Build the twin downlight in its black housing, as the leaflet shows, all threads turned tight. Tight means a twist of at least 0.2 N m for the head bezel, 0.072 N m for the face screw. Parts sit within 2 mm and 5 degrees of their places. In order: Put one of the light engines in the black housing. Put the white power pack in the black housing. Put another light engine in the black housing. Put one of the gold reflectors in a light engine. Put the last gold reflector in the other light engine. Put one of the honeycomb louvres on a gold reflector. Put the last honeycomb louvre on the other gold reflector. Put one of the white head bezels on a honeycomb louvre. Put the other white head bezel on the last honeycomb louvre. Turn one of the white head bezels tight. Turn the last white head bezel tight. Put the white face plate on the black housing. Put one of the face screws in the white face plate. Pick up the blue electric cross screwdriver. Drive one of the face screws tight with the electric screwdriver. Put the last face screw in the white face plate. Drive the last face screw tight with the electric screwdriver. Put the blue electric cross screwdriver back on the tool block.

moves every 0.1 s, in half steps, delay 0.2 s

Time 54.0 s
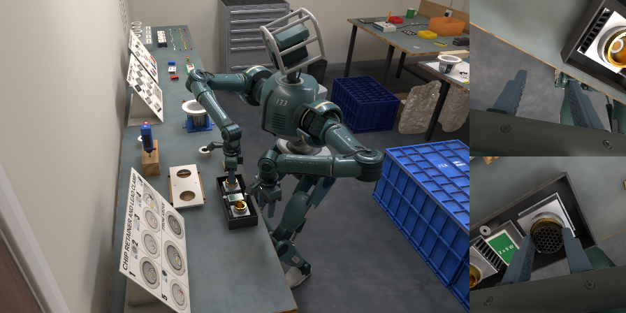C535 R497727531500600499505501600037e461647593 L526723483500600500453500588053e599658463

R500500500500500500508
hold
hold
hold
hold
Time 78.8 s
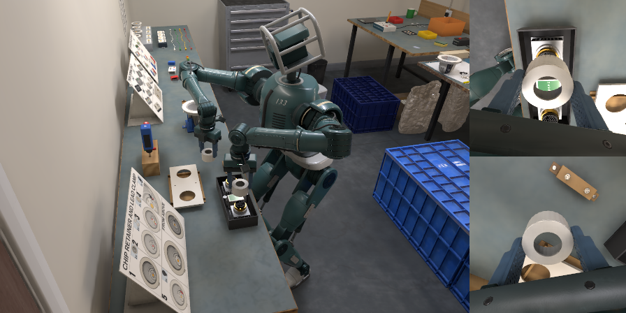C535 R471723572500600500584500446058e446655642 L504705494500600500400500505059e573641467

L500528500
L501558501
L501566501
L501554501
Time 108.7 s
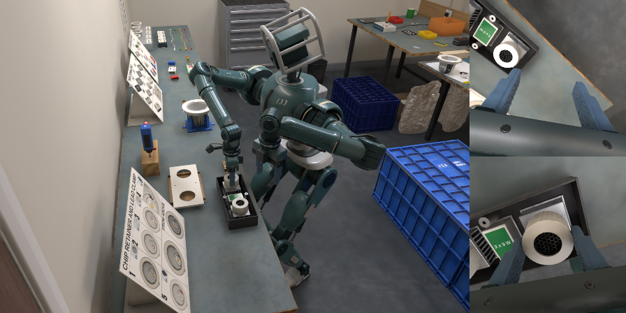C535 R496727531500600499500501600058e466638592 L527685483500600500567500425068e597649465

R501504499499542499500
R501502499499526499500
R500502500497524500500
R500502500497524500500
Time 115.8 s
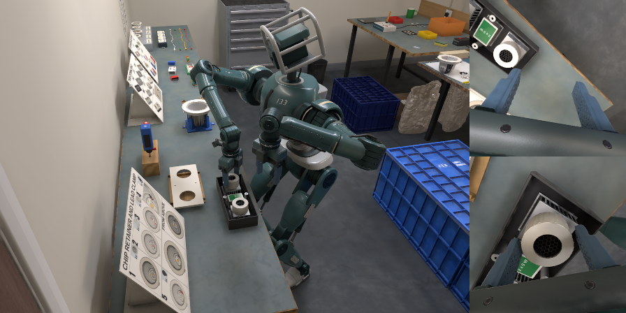C535 R497728531502600499544500590068e467636591 L527685483500600500567500425068e597649465

R500500500501382501500
R500500500499384501500
R500500500499384501500
R500500500500384500500
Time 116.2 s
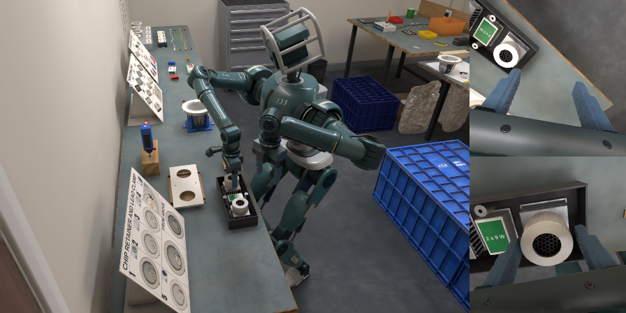C535 R497728531501600501460499591068e464642592 L527685483500600500567500425068e597649465

R500500500500384500500
R500500500500384500500
R500500500500384500500e494512503
R500500500500384500500
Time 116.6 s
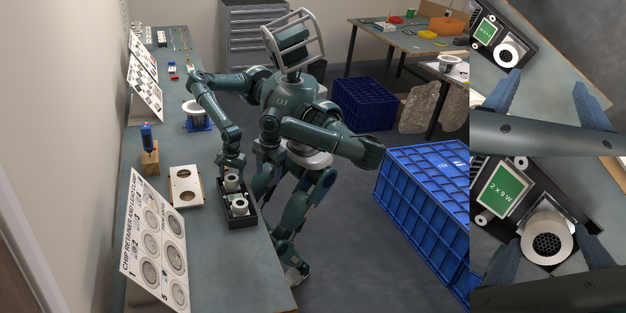C535 R497728531500600500404500527068e461647593 L527685483500600500567500425068e597649465

R500500500500382500500
R500500500500384500500
R500500500500384500500
R500500500500384500500
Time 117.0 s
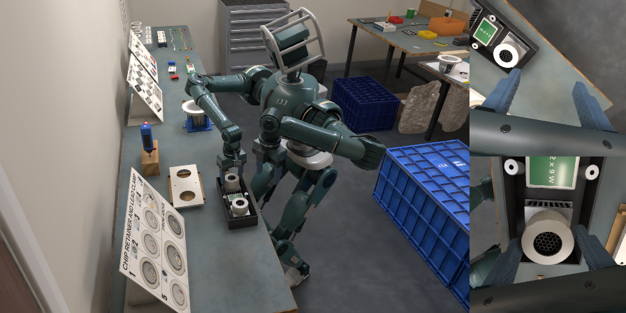C535 R497728531500600500419499442068e460651593 L527685483500600500567500425068e597649465

R501500499500384500500e496508504
R500500500501384499500
R500500500501382499500
R500500500500384500500
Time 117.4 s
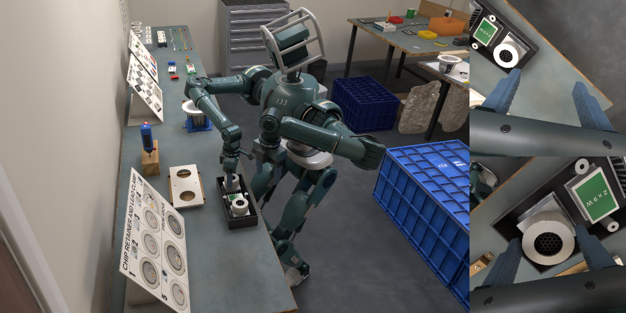C535 R497728531500600499494499400068e458654594 L527685483500600500567500425068e597649465

R500498500500388500500
R501500501501402501500
R500500500501430501482
R501500499500488500500
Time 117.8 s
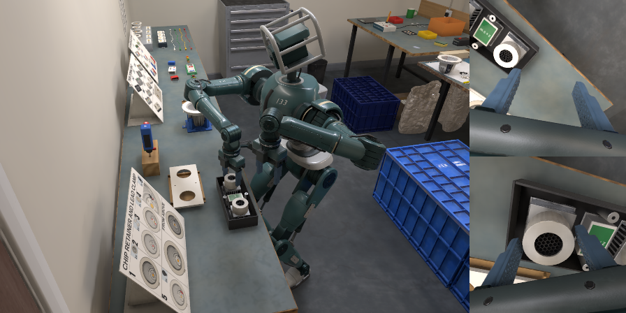C535 R497728531501600499571499430068e458657595 L527685483500600500567500425068e597649465

R500500500500546500500e503492497
R500502500500586500500
R500502500500608500500
R500502500500616500500
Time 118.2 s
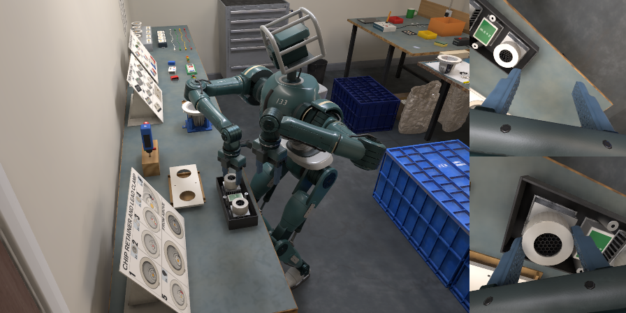C535 R497728531500600499568500427059e458657594 L527685483500600500567500425068e597649465

R500502500500618500500e503484500
R499504501500618500500
R500502503500616500500
R500502503500616500500
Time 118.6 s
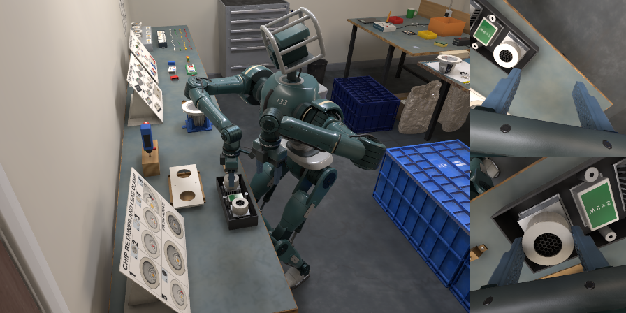C535 R497728531500600500487500401059e458655594 L527685483500600500567500425068e597649465

R500504503500618500500
R500504503500618500500e509482495
R500504503500616500500
R500504503500616500500
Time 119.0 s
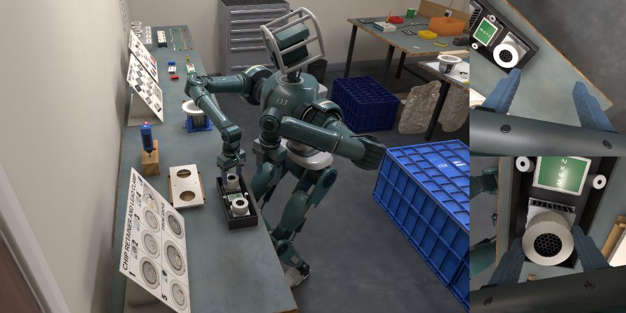C535 R497728531501600499415500448059e459652594 L527685483500600500567500425068e597649465

R500504503500616500500
R501504501501616501500
R501502501503618500500e513476494
R503502503500618500500
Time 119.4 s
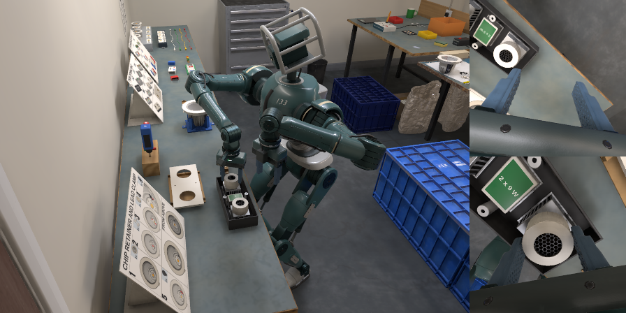C535 R497728531501600499406501533059e460648594 L527685483500600500567500425068e597649465

R503502503500616500500
R503502503500616500500
R501502501501618499500
R501502501501618499500
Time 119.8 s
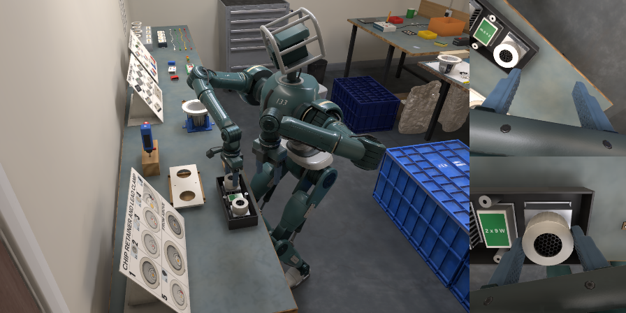C535 R497728531500600499467501594059e463643592 L527685483500600500567500425068e597649465

R503502500500614500500
R503502500500596500500
R503502500500574500500
R503502500500542500500
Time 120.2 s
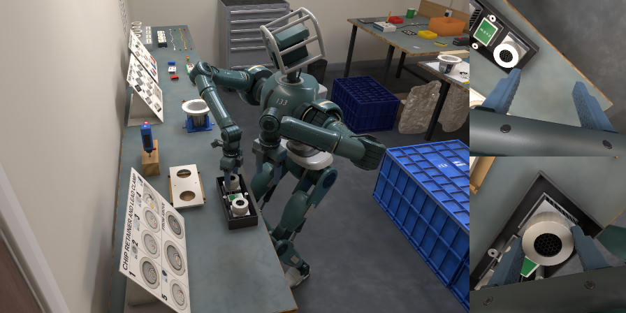C535 R497728531500600500550500586059e466638591 L526685483500600500567500425068e597649465

hold
hold
R500500500500500500500
hold
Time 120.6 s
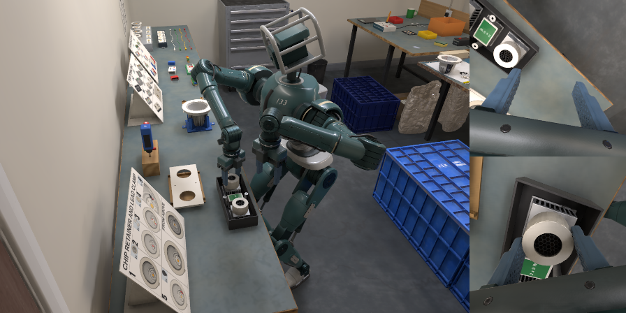C535 R497728531500600499571501570059e468636591 L526685483500600500567500425068e597649465

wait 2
R501500499500470500510
R501502499500436500509
R500502500500410500500
R500500500500392500500
R499500501500384500500
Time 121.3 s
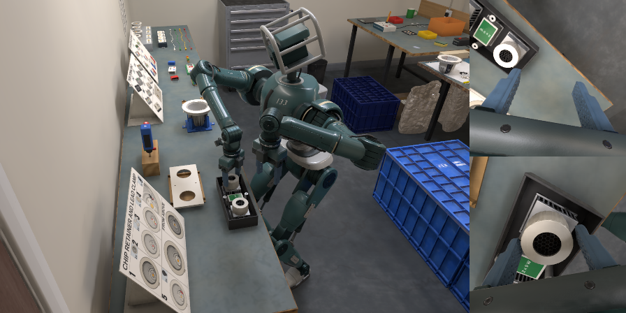C535 R497728531500600499553501585068e467637591 L527685483500600500567500425068e597649465

R500500500500384500500
R501500499499384501500
R500500500499384501500
R499500501500382500500
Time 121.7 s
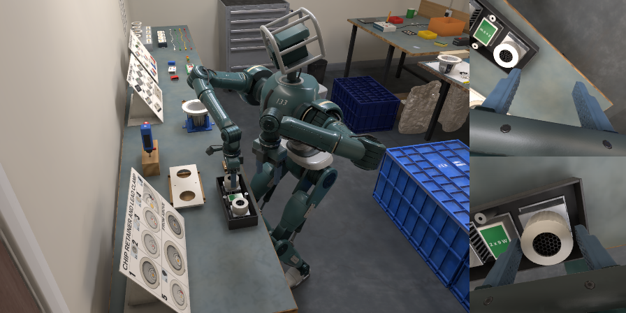C535 R497728531501600499471501596068e463643592 L527685483500600500567500425068e597649465

R500500500500382500500
R500502500499384501500e494514503
R500502500499384501500
R500500500501384501500
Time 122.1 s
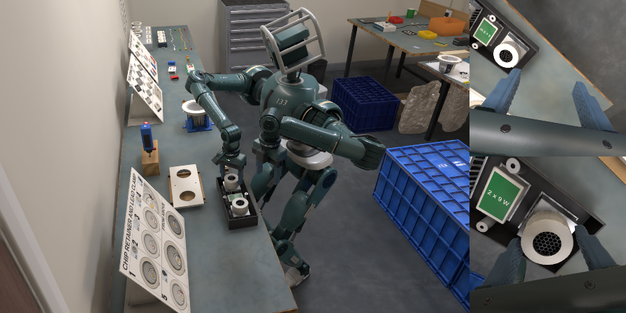C535 R497728531501600499407501538068e460649594 L527685483500600500567500425068e597649465

R500500500501384501500
R500500500500382500500
R500500500500382500500
R500500500499384501500e496508504
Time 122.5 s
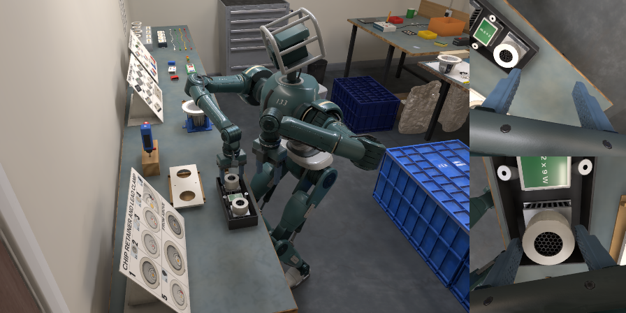C535 R497728531501600499412500452068e459652594 L527685483500600500567500425068e597649465

R500500500499384501500
R500500500500382500500
R500500500500384500500
R500500500500384500500
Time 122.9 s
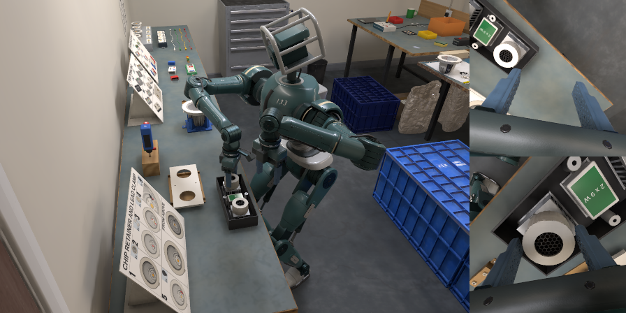C535 R497728531501600499482499402068e458655595 L527685483500600500567500425068e597649465

R500500500500390503500
R500500500499432501500
R500500500500478500500
Re503492497
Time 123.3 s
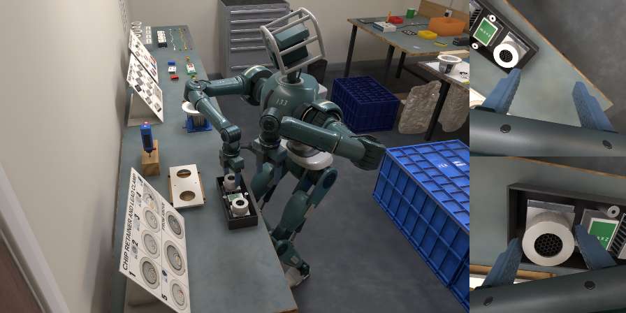C535 R497728531501600499564499423068e457658595 L527685483500600500567500425068e597649465

hold
R500500500500500500500
hold
R500500500500496500500
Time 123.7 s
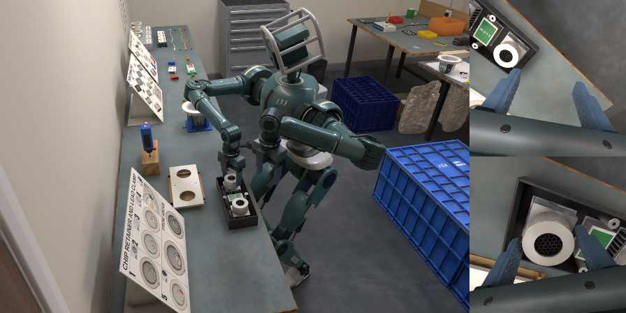C535 R497728531501600499571499430068e458657595 L527685483500600500567500425068e597649465

R500500500500470500500
R500500500500452500483
R500500500500490500500
R500500500500544500500
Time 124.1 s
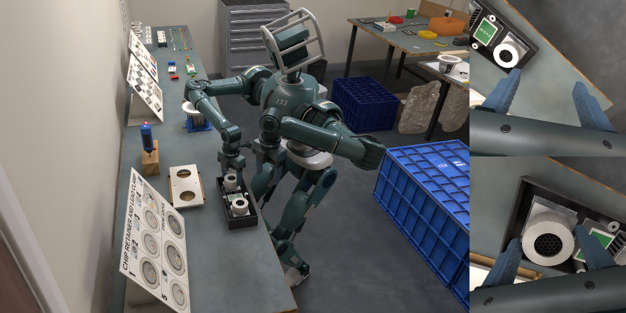C535 R497728531501600499578499437068e457658595 L527685483500600500567500425068e597649465

R500502500500584500500
R500502500500604500500
R499502501501610499500
R499502501501612499504e503484500
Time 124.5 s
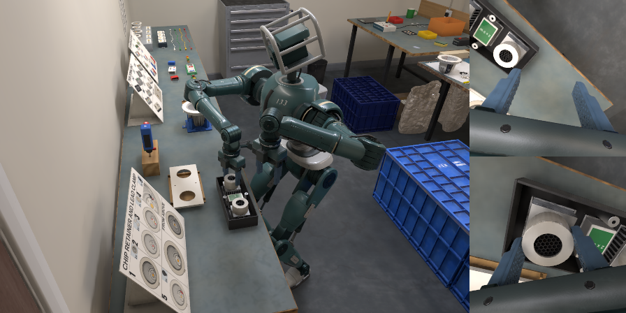C535 R497728531501600499561499421058e458657595 L527685483500600500567500425068e597649465

R499504501500612500500
R500504503500612500500
R500504503501612499500
R500504503501612499500
